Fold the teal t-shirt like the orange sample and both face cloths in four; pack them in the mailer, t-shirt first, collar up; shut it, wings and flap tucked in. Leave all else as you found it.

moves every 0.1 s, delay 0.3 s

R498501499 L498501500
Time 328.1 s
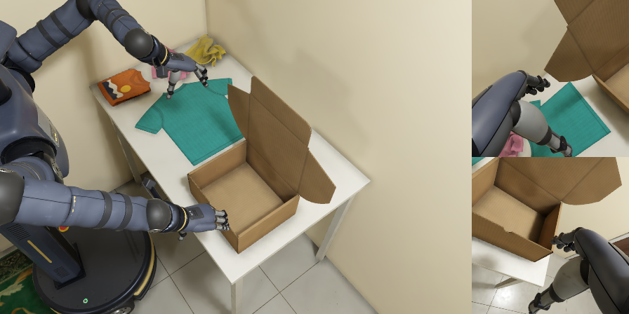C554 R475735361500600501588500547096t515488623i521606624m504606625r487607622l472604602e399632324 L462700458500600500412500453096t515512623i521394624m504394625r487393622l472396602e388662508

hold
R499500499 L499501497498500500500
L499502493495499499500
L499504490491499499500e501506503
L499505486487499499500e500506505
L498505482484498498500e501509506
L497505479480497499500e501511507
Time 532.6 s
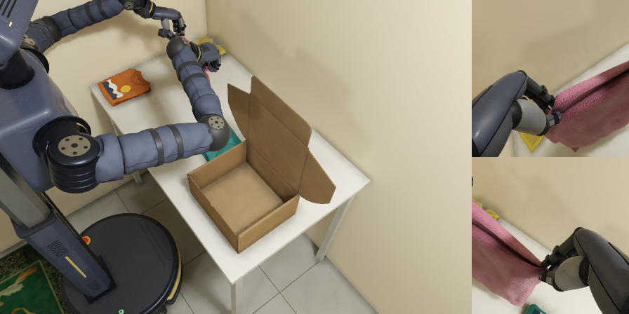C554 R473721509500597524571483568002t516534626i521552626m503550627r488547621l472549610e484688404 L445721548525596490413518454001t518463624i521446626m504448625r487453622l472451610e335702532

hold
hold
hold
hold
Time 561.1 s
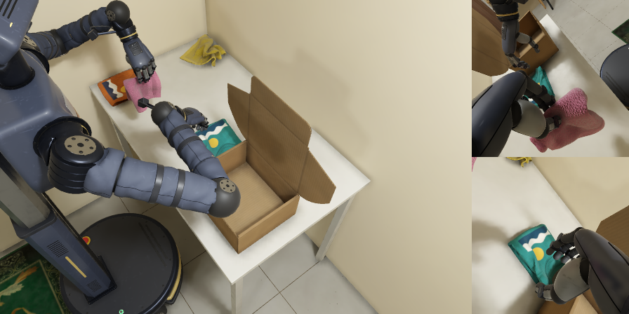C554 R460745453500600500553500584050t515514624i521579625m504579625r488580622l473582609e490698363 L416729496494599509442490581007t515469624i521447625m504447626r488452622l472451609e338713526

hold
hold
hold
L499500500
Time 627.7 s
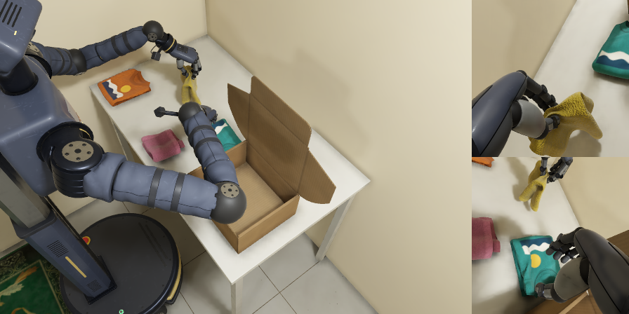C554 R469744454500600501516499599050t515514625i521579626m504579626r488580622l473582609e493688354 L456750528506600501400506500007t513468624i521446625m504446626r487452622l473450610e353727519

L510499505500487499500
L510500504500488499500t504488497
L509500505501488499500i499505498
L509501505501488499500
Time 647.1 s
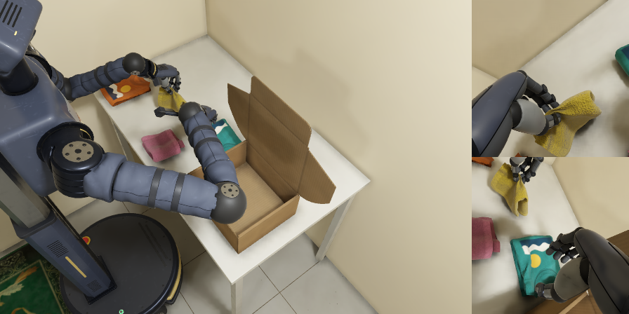C554 R469744454500600501516499599050t515514625i521579626m504579626r488580622l473582609e493688354 L438757515506600505425508434005t515465625i522445626m504445625r488452622l472450609e343743500

L514492510500502500500
L514493509
L513494508500501499500
L512495508500501499500
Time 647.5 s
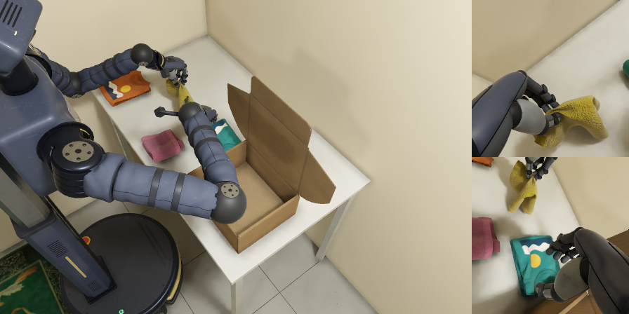C554 R469744454500600501516499599050t515514625i521579626m504579626r488580622l473582609e493688354 L445752520505600505424507436005t515465625i522445626m504445625r488452622l472450609e351740504

L510496507500501500500
L506498503
hold
hold
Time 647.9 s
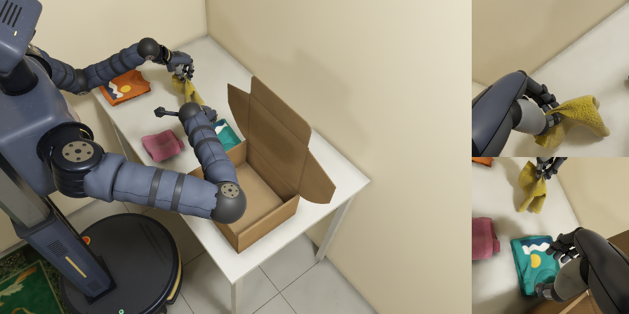C554 R469744454500600501516499599050t515514625i521579626m504579626r488580622l473582609e493688354 L451750524506600505423508437005t516465625i522445626m504445625r488452622l472450609e357739506

hold
hold
hold
hold
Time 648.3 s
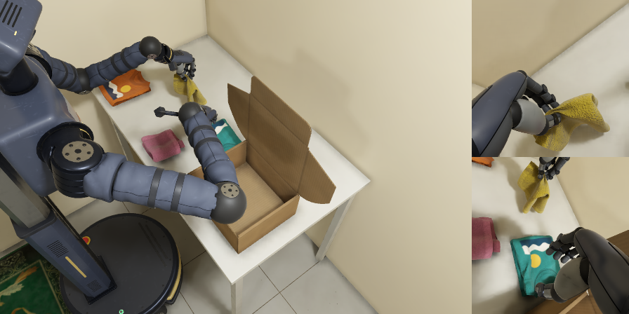C554 R469744454500600501516499599050t515514625i521579626m504579626r488580622l473582609e493688354 L452749525505600505422507438005t516465625i522445626m504445625r488452622l472450609e358738506

hold
hold
hold
hold
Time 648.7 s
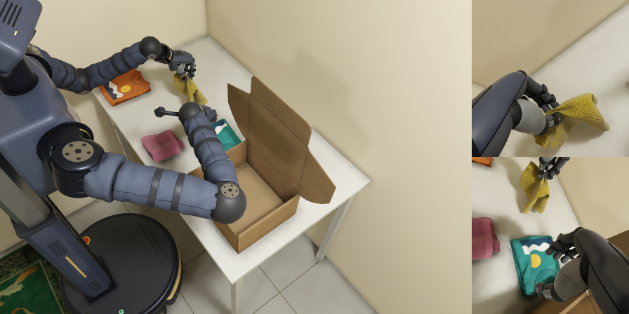C554 R469744454500600501516499599050t515514625i521579626m504579626r488580622l473582609e493688354 L452749525505600505422507438005t516465625i522445626m504445625r488452622l472450609e358738506

hold
hold
hold
hold
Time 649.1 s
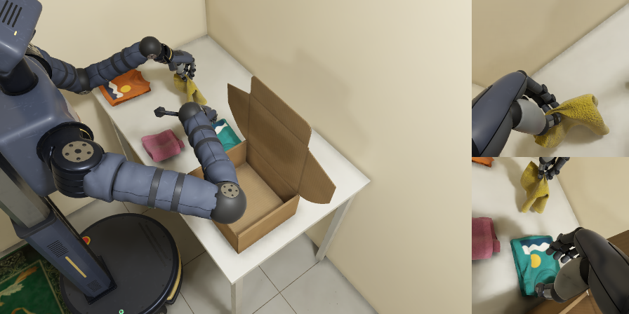C554 R469744454500600501516499599050t515514625i521579626m504579626r488580622l473582609e493688354 L452749525505600505422507438005t516465625i522445626m504445625r488452622l472450609e358738506

hold
hold
hold
hold
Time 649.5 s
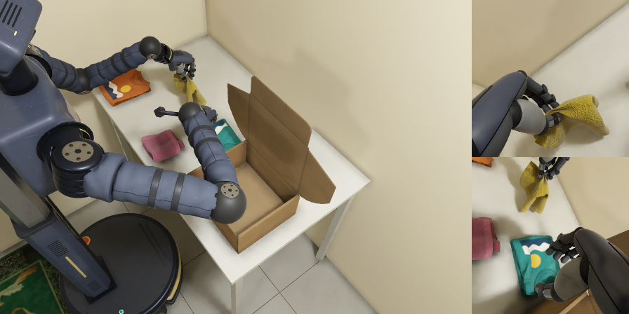C554 R469744454500600501516499599050t515514625i521579626m504579626r488580622l473582609e493688354 L452749525505600505422507438005t516465625i522445626m504445625r488452622l472450609e358738506

hold
hold
hold
hold
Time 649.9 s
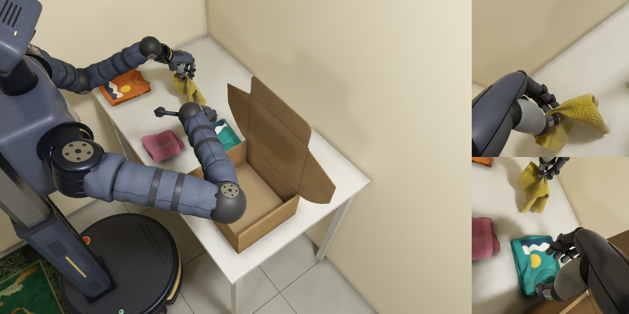C554 R469744454500600501516499599050t515514625i521579626m504579626r488580622l473582609e493688354 L452749525505600505422507438005t516465625i522445626m504445625r488452622l472450609e358738506

hold
hold
hold
hold
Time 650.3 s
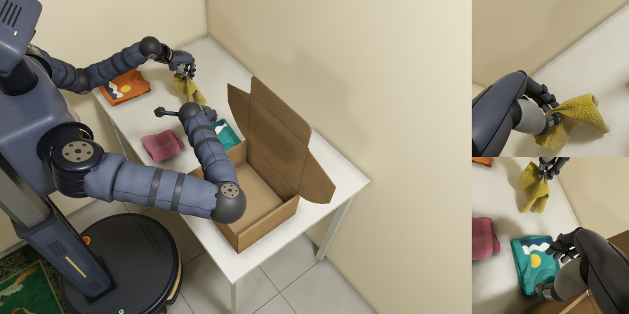C554 R469744454500600501516499599050t515514625i521579626m504579626r488580622l473582609e493688354 L452749525505600505422507438005t516465625i522445626m504445625r488452622l472450609e358738506

hold
L503500502
L506500504
L508500505
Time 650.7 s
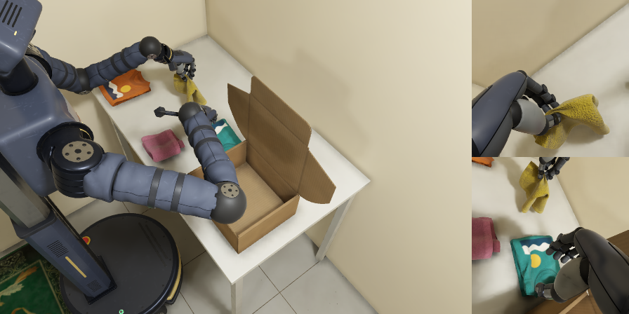C554 R469744454500600501516499599050t515514625i521579626m504579626r488580622l473582609e493688354 L452749525505600505422507438005t516465625i522445626m504445625r488452622l472450609e358738506

L509500505501500499500
L509500505
L509500506
L509500506500500499500
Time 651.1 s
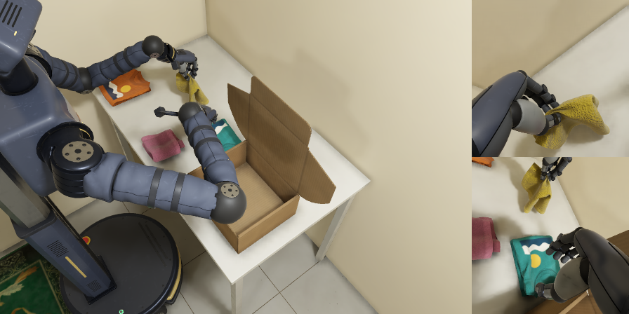C554 R469744454500600501516499599050t515514625i521579626m504579626r488580622l473582609e493688354 L455749526506600505422507438005t516465625i522445626m504445625r488452622l472450609e360738507

L509501506
L509502505501500499500
L510502505
L510503506501500499500
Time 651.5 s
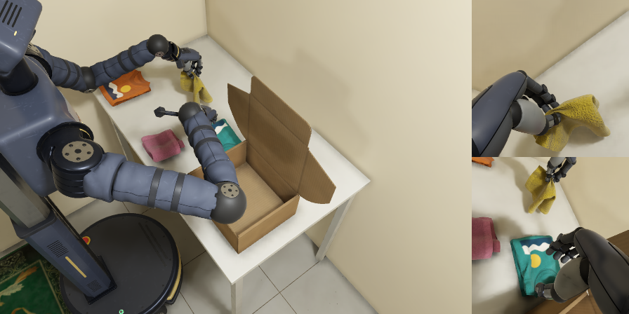C554 R469744454500600501516499599050t515514625i521579626m504579626r488580622l473582609e493688354 L459750529507600506422509438005t516465625i522445626m504445625r488452622l472450609e363737507

L510504506501500498500
L510507506
L509510505501500499500
L505512502501500499500
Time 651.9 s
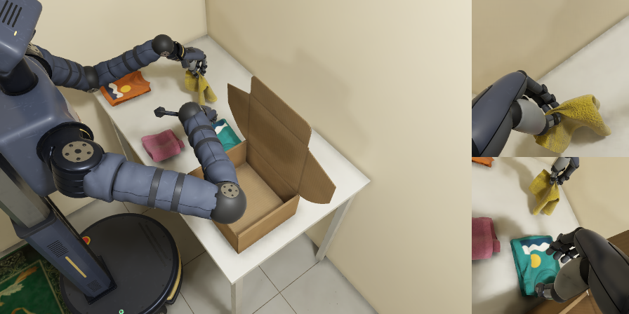C554 R469744454500600501516499599050t515514625i521579626m504579626r488580622l473582609e493688354 L463751531508599507422510438005t516465625i522445626m504445625r488452622l472450609e366736507

L499512498501500499500
L494510494501500498500
L490508491501500498500
L487505490501500498500
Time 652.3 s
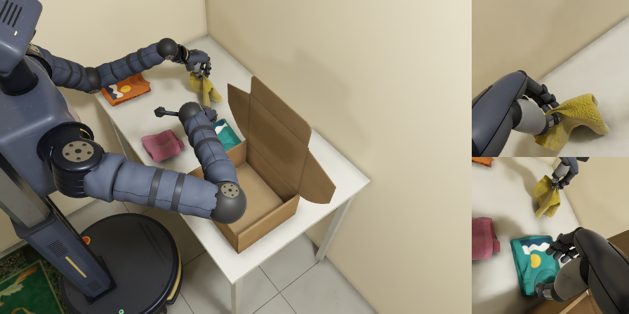C554 R469744454500600501516499599050t515514625i521579626m504579626r488580622l473582609e493688354 L467755533509599508423512438005t516465625i522445626m504445625r488452622l472450609e367736506

L486503490502500498500
L486503490
L486503490501500499500
L486503491501500499500
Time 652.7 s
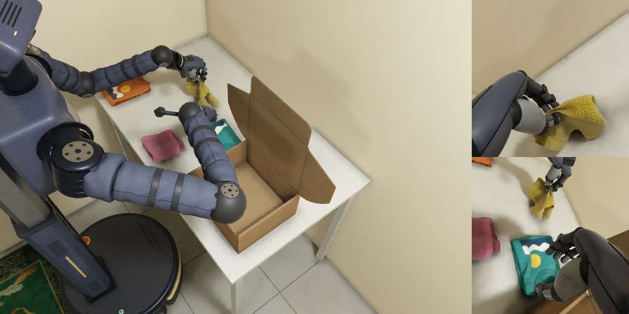C554 R469744454500600501516499599050t515514625i521579626m504579626r488580622l473582609e493688354 L462758529512599510423516438005t516465625i522445626m504445625r488452622l472450609e362739504

L486503490501500498500
L486504490502500498500
L486504491502500498500
L487505491
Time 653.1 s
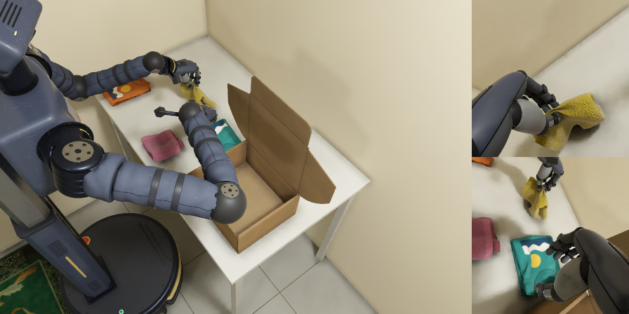C554 R469744454500600501516499599050t515514625i521579626m504579626r488580622l473582609e493688354 L456760525514598512423519439005t516465625i522445626m504445626r488452622l472450609e355742501

L488506491501500498500e483502497
L488508491502500498500
L487508491502500498500
L488508491501500498500
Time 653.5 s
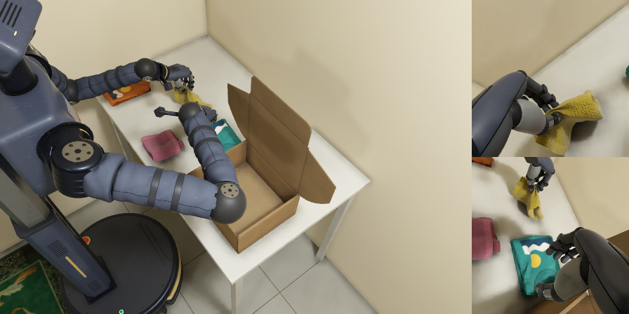C554 R469744454500600501516499599050t515514625i521579626m504579626r488580622l473582609e493688354 L451762521517598514424522439005t516465625i522445626m504445626r488452622l472450609e347744499

L489509492501500498500
L490510493502500498500
L490510493502500498500
L490510493
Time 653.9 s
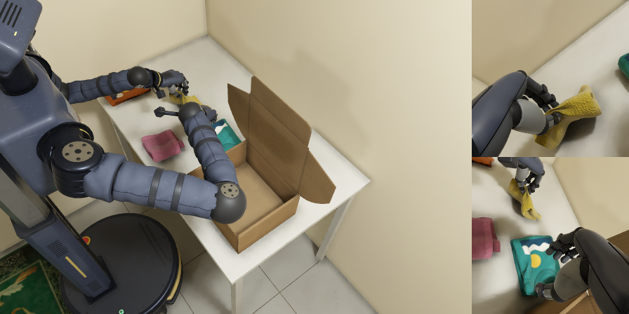C554 R469744454500600501516499599050t515514625i521579626m504579626r488580622l473582609e493688354 L446765517520597516425526440005t516464625i522445626m504445626r488452622l472450609e339745496

L490510493501500498500
L491510494502500498500
L491509494
L492509494501500499500
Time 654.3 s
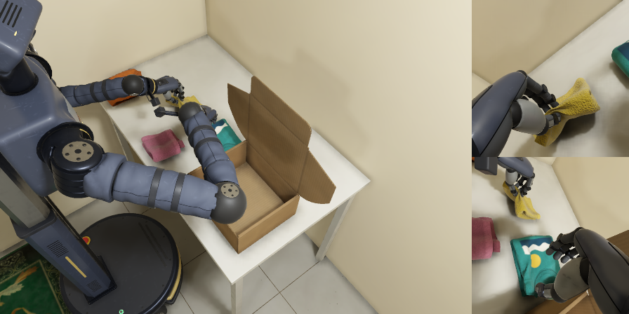C554 R469744454500600501516499599050t515514625i521579626m504579626r488580622l473582609e493688354 L441770514523596519425529440005t516464625i522445626m504445626r488452622l472450609e333746492

L492509494501500499500
L492509494501500499500
L492508495501500499500m500505498
L493508495501500499500
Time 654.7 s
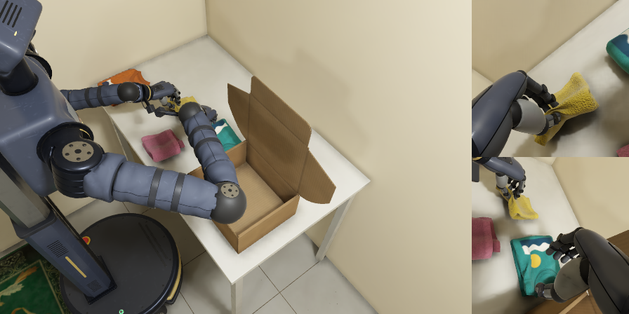C554 R469744454500600501516499599050t515514625i521579626m504579626r488580622l473582609e493688354 L438774512525595521426532441005t516464625i522444626m504445626r488452622l472450609e328746489

L493507495501500499500
L494506495501500498500
L494505496501500498500
L494505496501500498500
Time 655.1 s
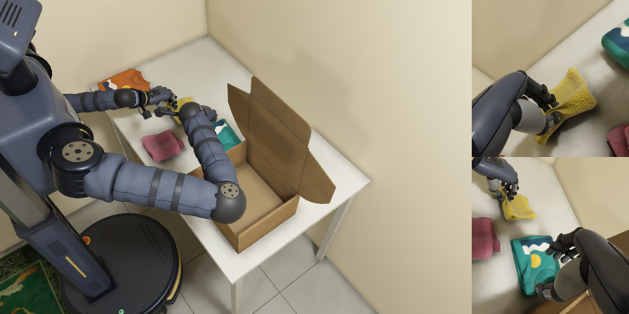C554 R469744454500600501516499599050t515514625i521579626m504579626r488580622l473582609e493688354 L435777510526594522426534441005t516464625i522444626m504445626r488452622l472450609e323746485

L494504496
hold
hold
L500500500
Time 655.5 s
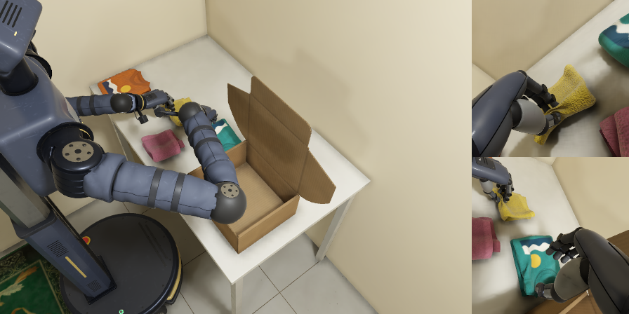C554 R469744454500600501516499599050t515514625i521579626m504579626r488580622l473582609e493688354 L432779508529593523427537442005t516464625i522444626m504445626r488452622l472450609e320746482

hold
Li499508497m501504498
L500499500t500496498i499501499m500498499r499493501l498493501
L499498499t500511500i499487500m500486500r499479502l498479502
L499497499t499521500i499483499m500483499r499468501l500472500
L499497500501500500500t499522500i500479499m500480499r500476500
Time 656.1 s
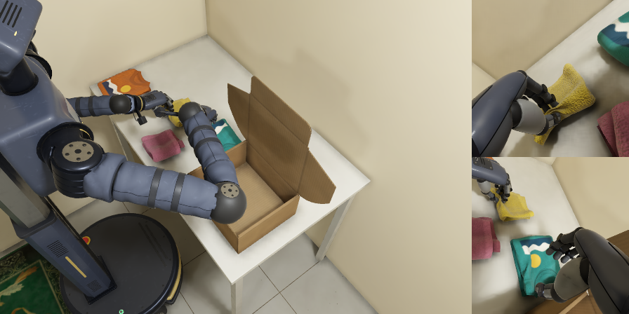C554 R469744454500600501516499599050t515514625i521579626m504579626r488580622l473582609e493688354 L431780507529593523427537442005t516464625i522444626m504445626r488452622l472450609e318746481

L499497500t500514500r501489498
L498497499t500505500i500493500m500493500r501497498l501494499
L498497499
L499497499
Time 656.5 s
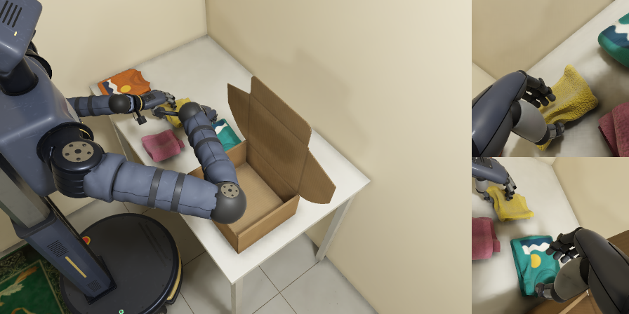C554 R469744454500600501516499599050t515514625i521579626m504579626r488580622l473582609e493688354 L431779507529593524427537442038t515481625i521428625m504428625r486424623l471424610e318746481

L499497499r500499500e499498504
L499496499
L499488500499500501500
L498479501497500503500
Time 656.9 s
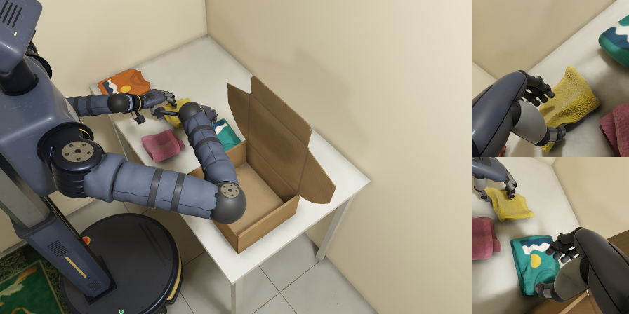C554 R469744454500600501516499599050t515514625i521579626m504579626r488580622l473582609e493688354 L431777507529593524427538442051t515486625i521421625m504421625r487421622l472418609e318746481

L498475504497500504500
L498476507497500504500
L500479516497501504500
L502483525497503504500
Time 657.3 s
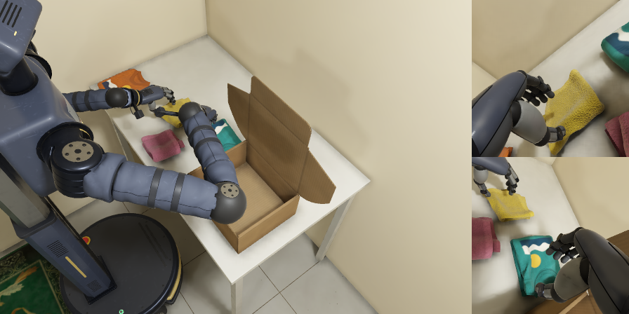C554 R469744454500600501516499599050t515514625i521579626m504579626r488580622l473582609e493688354 L430771507526594522427534441050t515486625i521421625m504421625r487420622l472418609e318744484

L505486536497503504500
L507489542497503504500
L508491542497503503500
L508492538498504503500
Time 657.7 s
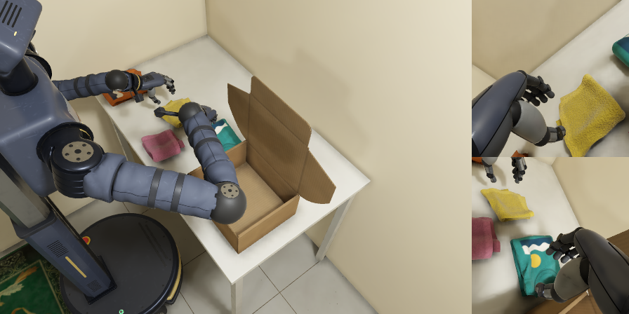C554 R469744454500600501516499599050t515514625i521579626m504579626r488580622l473582609e493688354 L430763513522596518424528442050t515486625i521421625m504421625r487420622l472418609e321741494

L508494534498505502500
L508495531498504502500
L508497526499504502500
L507498521499503502500
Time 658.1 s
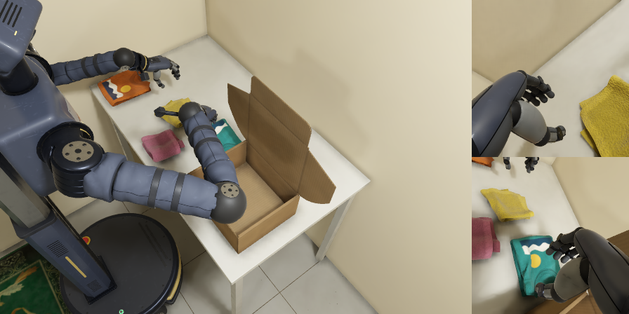C554 R469744454500600501516499599050t515514625i521579626m504579626r488580622l473582609e493688354 L433759532517598512419521446050t515486625i521421625m504421625r487420622l472418609e325734508

L504499512500502501500
hold
hold
hold
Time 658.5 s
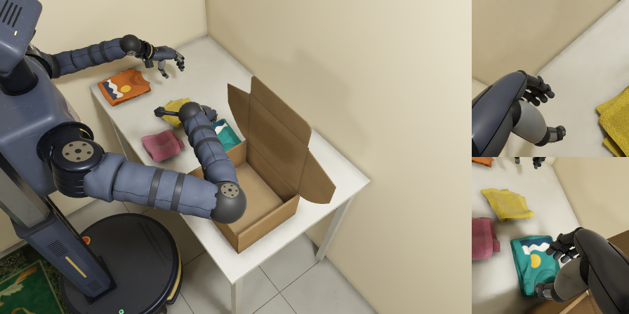C554 R469744454500600501516499599050t515514625i521579626m504579626r488580622l473582609e493688354 L436758543514599509415517449050t515486625i521421625m504421625r487420622l472418609e330729515

L500500500
R499501502499499499500t500499500i500501500m500501500r500501500l500501500
R498503505499496498500
R497506509499493497500e502497514
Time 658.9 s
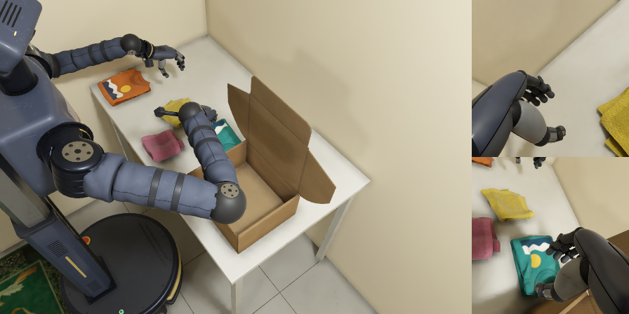C554 R469744454500600501516499599050t515514625i521579626m504579626r488580622l473582609e493688354 L436758543515598510415517450050t515486625i521421625m504421625r487420622l472418609e330729515

R496507511498492497500e502498516 Le499497503
R496508513498491497500e502499517
R496510514498490496500e501502519
R497512515498489496500e500503521
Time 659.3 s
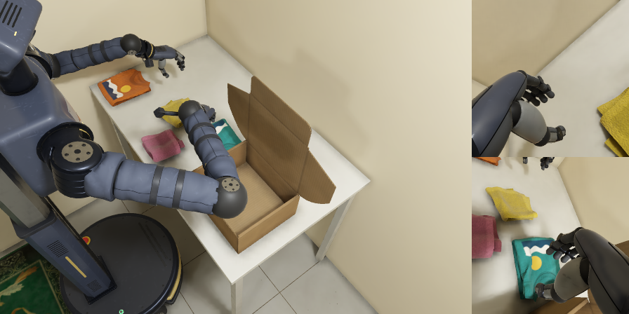C554 R468745456503600499510500599051t515514625i521580626m504580626r488580622l473583609e494688357 L436758543515598510415517450050t515486625i521421625m504421625r487420622l472418609e330729515

R497512516498489496500e500501521
R497513518498488495500
R498515519498487494500
R499515520498487495500
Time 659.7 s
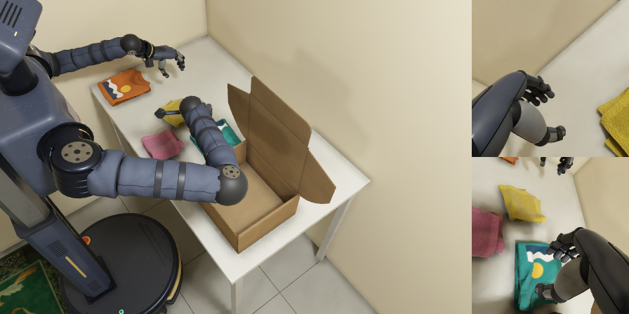C554 R466750463509600496493504600051t515514625i521580626m504580626r488580622l473583609e494688366 L436758543515598510415517450050t515486625i521421625m504421625r487420622l472418609e330728516

R500515520499487496500
R501516522500487497500
R503517523500487497500
R504517524500487497500
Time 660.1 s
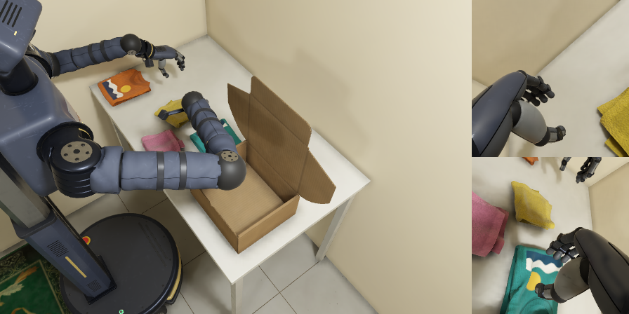C554 R466757471518598496475509596052t515514625i521580626m504580626r488580622l473583609e493689376 L436758543515598510415517450050t515486625i521421625m504421625r487420622l472418609e330728516

R505518522500487497500
R505520517500488497500
R505521512500490497500
R505523507500494498500
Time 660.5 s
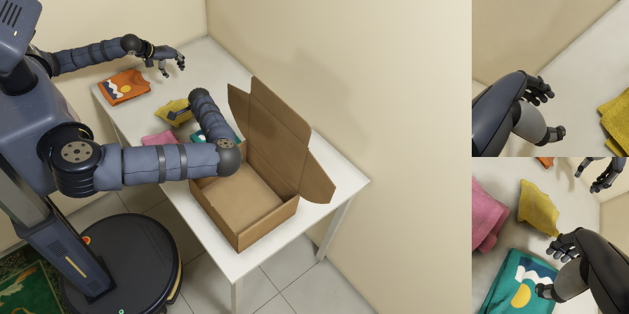C554 R467764481523597499457511590052t515514625i521580626m504580626r488580622l473583609e491691387 L436758543515598510415517450050t515486625i521421625m504421625r487420622l472418609e330728516

R504524505
R503525503
R502523503e494511506
R502517501e496507504
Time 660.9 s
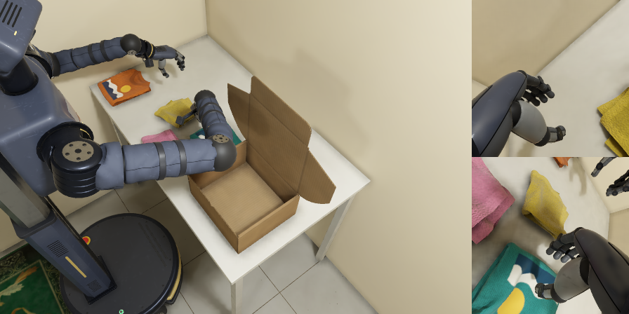C554 R470774486526597502447513584052t515514625i521580626m504580626r488580622l473583609e488695394 L436758543515598510415517450050t515486625i521421625m504421625r487420622l472418609e330728516

R501507501e498503501
Re499502500
R500500499
hold
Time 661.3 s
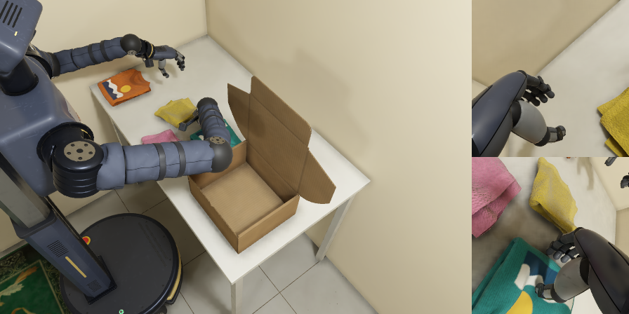C554 R471782487526597502447513584052t515513625i521580626m504580626r488580622l473583609e485700396 L436758543515598509415517450050t515486625i521421625m504421625r487420622l472418609e330728516

hold
hold
hold
hold
R501501499t500506500i500494500m500495500r500495500l500494500
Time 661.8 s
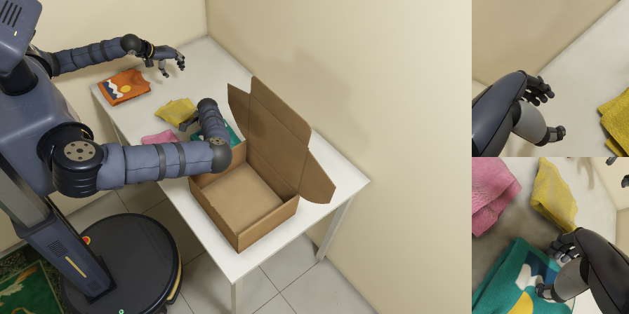C554 R471783487526597502447513584052t515513625i521580626m504580626r488580622l473583609e485701396 L436758543515598510415517450050t515486625i521421625m504421625r487420622l472418609e330728516

hold
R501501498i500494500m500495500r500495500l500494500
R501500498t500505500i500493500m500494500r500495500l500494500
R501500497t500505500i500493500m500494500r500495500l500495500
R502500498t500505500i500493500m500494500r500495500l500495500
R502499498t500506499i500493499m500494499r500495500l500495500
